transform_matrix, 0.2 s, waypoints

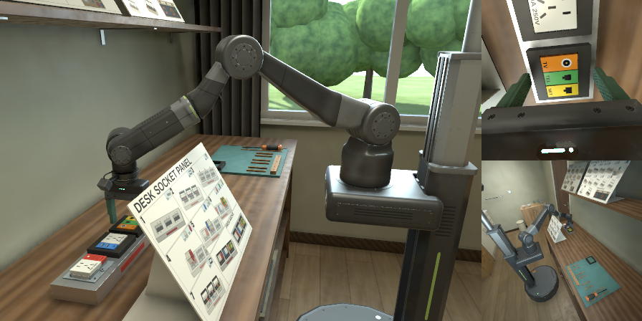R 703 259 64, 1 -1 -100, 100 -1 1, 95. Base. Camera 215 1068 541, 20 -93 -32, -98 -21 0
matrix: 0.007 1.000 0.010 0.703 1.000 -0.007 -0.009 0.259 -0.009 0.010 -1.000 0.064; gripper: 0.095
base: 0.000 0.000 0.000

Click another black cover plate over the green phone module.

matrix: 0.013 1.000 0.004 0.702 1.000 -0.013 -0.017 0.258 -0.016 0.005 -1.000 0.065; gripper: 0.098
